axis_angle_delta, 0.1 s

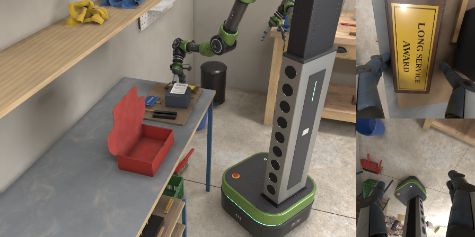R 483 -463 124, 0 0 -100, -51 -86 0, 126, tips 0 -75 146, 12 74 147, -12 74 147. L 472 333 26, -16 7 -98, -54 83 15, 105, tips 0 58 145, 12 -58 146, -12 -69 146. Base. Camera -1025 1384 1026, 68 -48 -55, -58 -81 -2

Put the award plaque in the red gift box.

right position: 0.0 0.0 0.0; rotation: -0.65 -0.76 0.01 0.1
left position: -0.1 -0.7 0.0; rotation: 0.71 0.20 -0.68 0.7; gripper: 10.2; thumb: 0.0 0.0 0.0; index: 0.0 0.0 0.0; middle: 0.0 0.4 0.1
base: 0.0 0.0 0.0
